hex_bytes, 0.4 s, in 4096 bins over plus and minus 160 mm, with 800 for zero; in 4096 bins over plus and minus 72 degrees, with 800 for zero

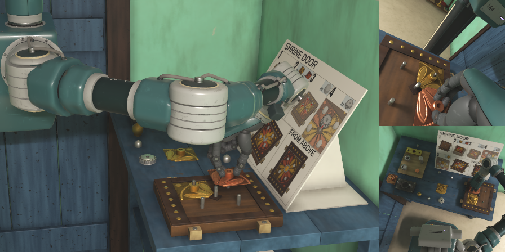R 105 586 1227, 0 100 -1, -99 0 12, 13, tips 15 32 124, 24 61 126, 6 60 125, -10 42 56, -22 42 51. Base. Camera 653, 1 37 93, 100 -3 0

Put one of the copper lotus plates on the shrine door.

7FD8038AB800800800FFF8008008007FF7F27FD7F880480C7FC8107FD800800800800800800
